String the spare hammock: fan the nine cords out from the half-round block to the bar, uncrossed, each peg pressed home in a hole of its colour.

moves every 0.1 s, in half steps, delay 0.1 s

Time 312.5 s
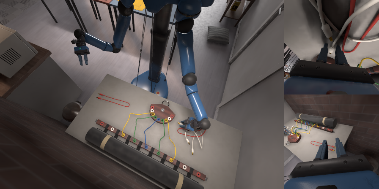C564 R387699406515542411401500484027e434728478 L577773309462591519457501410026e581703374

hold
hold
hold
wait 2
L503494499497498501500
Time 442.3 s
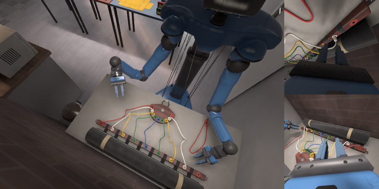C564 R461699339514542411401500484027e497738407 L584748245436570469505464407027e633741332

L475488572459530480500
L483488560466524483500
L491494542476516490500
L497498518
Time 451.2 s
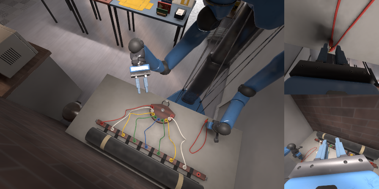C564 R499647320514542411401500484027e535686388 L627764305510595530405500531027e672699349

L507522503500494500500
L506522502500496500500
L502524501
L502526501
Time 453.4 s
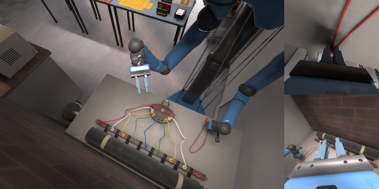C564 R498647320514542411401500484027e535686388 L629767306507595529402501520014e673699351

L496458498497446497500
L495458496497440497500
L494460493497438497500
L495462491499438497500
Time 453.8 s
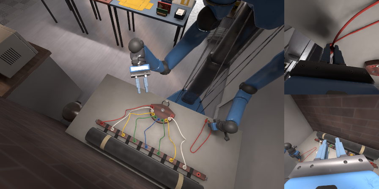C564 R499647320514542411401500484027e535686388 L628758305497596527402504478014e676699354

L496462489501438498500
L497464488501438498500
L496464485503438499500
L495464482505440498500
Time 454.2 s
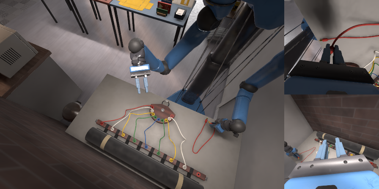C564 R499647320514542411401500484027e535686388 L627750303487596523424505436014e677699356

L493464480507440499500
L494466478506438501500
L495468476508438501500
L495468476510440502500
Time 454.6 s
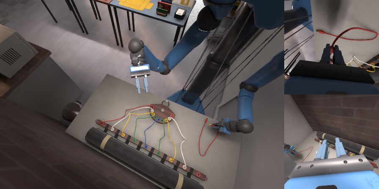C564 R498647320514542411401500484027e535686388 L626742298477595519461509408014e677699356

L493468475510440502500
L493470475513440501500
L495470472514440504500
L496470470515440504500
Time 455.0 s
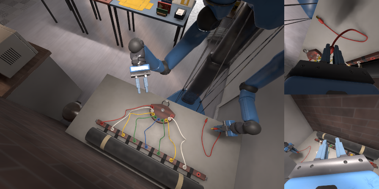C564 R499646320514542411401500484027e535686388 L624735292467593514506517402014e676699355

L494470469515440504500
L494472469517440505500
L495474467519442506500
L493474466518442508500
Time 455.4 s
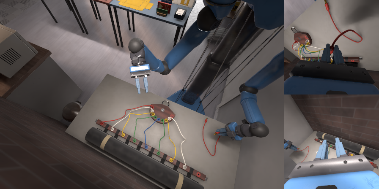C564 R499647320514542411401500484027e535686388 L623729285458590509547530417014e675699352

L492476464518442508500
L492478464520442509500
L492478464524444510500
L491478461524444510500
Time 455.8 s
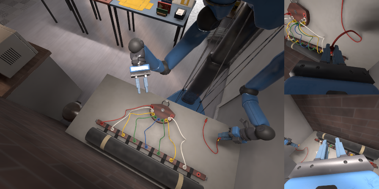C564 R499647320514542411401500484027e535686388 L621723277450587502575544451014e674699348

L490480458524444510500
L490482458525446513500
L490484457527446514500
L490484457527446514500
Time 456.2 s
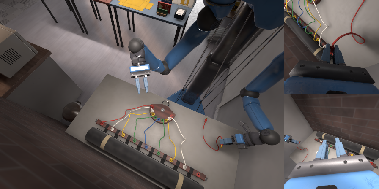C564 R499647320514542411401500484027e535686388 L619719268443582496582557495014e673698343

L490484457528446516500
L490486457528448516500
L490486452530450517500
L490488452531450518500
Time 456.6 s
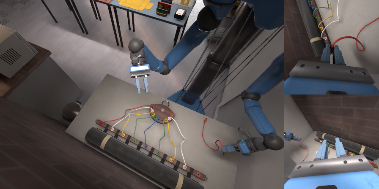C564 R499647320514542411401500484027e535686388 L617716258437576489568562539014e673697339

L490490452531450520500
L488490451531450520500
L488488451533452521500
L491490450534452521500
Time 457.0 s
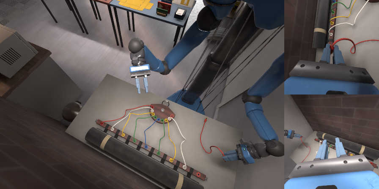C564 R499647320514542411401500484027e535686388 L614714247431570482537556574014e672696333

L491492450534454523500
L489494450533454525500
L492494449535456526500
L491494450536458527500
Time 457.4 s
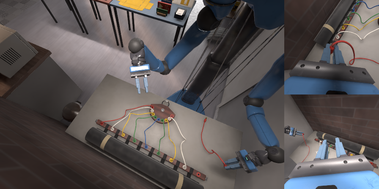C564 R499647320514542411401500484027e535686388 L612712236427563474499536593014e671694328

L493496451536458527500
L492500453535460526500
L489504456526470520500
L486508461516482513500
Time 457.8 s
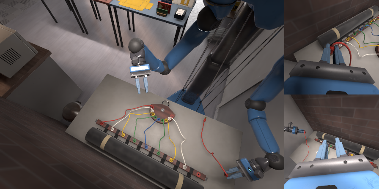C564 R499647320514542411401500484027e535686388 L610712225424556468466507594014e670692322

L491504476508490506500
hold
L500498500500500500500
hold
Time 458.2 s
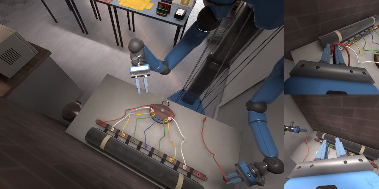C564 R498647319514542411401500484027e535686388 L608713221423555466460500591014e669691318

hold
hold
hold
R500502500 L500502500
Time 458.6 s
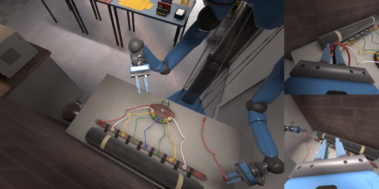C564 R499647320514542411401500484027e535686388 L608713221423555466460500592014e669691318

R500508500e500510500 L500508500e500510500
R500520500e500522500 L501520503e500522500
R500532500e500534500 L501534503e500534500
R500544500e504542502 L500544500e500540500
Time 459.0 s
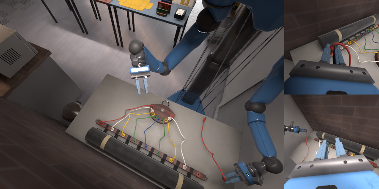C564 R499650320514542411401500484027e535688388 L608716221423555466460500592014e669693318

R500550500e507546503 L501550498e500542500
R500548500e506544502 L500548500e500540500
R502542501e502542501 L500542500e500540500
R502538501e498540499 L500538500e500542500
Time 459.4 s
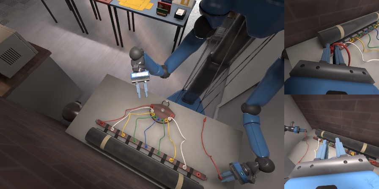C564 R498661320514542411401500484027e537698388 L608727221423555466460500592014e669702319

R499538502e498540499 L500536500e500542500
R500538500e498540499 L500538500e500542500
R500540500e500540500 L500540500e500542500
R500538500e500540500 L500540500e500542500
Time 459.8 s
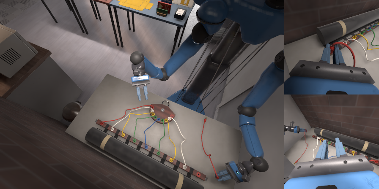C564 R499670320514542411401500484027e536707388 L608736221423555466460500592014e669711319

R500540500e500540500 L500540500e500540500
R502540501e500540500 L499540502e500540500
R502540501e500540500 L501538503e500540500
R500532500e496538498 L502532501e500540500
